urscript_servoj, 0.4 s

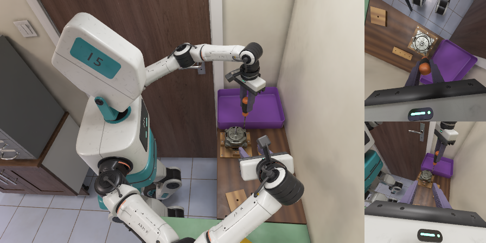R joints 90 50 -57 76 -54 94 -52, 505 -183 324, -1 77 -63, 100 0 0, 50. L joints 107 10 -87 52 -80 105 -110, 567 89 238, 0 0 -100, -45 89 0, 30. Torso joints 279. Base. Camera 347 -581 970, -6 66 -75, 99 -8 -15
servoj([1.5677, 0.8705, -0.9988, 1.3264, -0.9338, 1.6442, -0.9000]) # right
rq_move(156) # right
servoj([1.8716, 0.1689, -1.5214, 0.8994, -1.3963, 1.8343, -1.9124]) # left
rq_move(196) # left
set_torso([0.279])
set_base([0.000, 0.000, 0.0000])

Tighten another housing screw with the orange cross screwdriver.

servoj([1.8981, 0.1712, -1.5810, 0.9009, -1.3418, 1.8103, -1.0176]) # left
rq_move(255) # left
set_base([0.000, 0.000, 0.0001])
